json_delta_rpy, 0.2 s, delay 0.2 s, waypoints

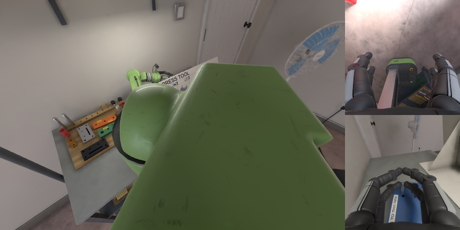R 144 -853 923, -82 -50 -27, -52 85 0, 0, tips 18 -6 146, 18 7 146, -18 10 147, -18 -10 147. L 47 570 811, 0 0 -100, 100 -9 0, 126, tips 18 74 147, 18 -74 147, -18 -74 147, -18 74 147. Base. Head -83 49. Camera 41 -79 1417, 8 -65 -75, -99 -12 0

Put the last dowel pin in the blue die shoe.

{"right": {"position": {"x": -0.2, "y": -0.2, "z": 0.6}, "rotation": {"roll": -0.1, "pitch": 0.4, "yaw": 0.1}, "thumb": {"thumb_x": 0.0, "thumb_y": 2.2, "thumb_z": -0.9}, "index": {"index_x": 0.0, "index_y": -3.7, "index_z": -1.7}, "middle": {"middle_x": 0.0, "middle_y": -6.1, "middle_z": -2.2}, "ring": {"ring_x": 0.0, "ring_y": 6.4, "ring_z": -2.1}}, "left": {"position": {"x": -0.2, "y": -0.3, "z": 0.2}}, "base": {"forward": 0.0, "left": 0.1, "turn_left": 0.0}, "head": {"pan": 0.1, "tilt": 0.0}}
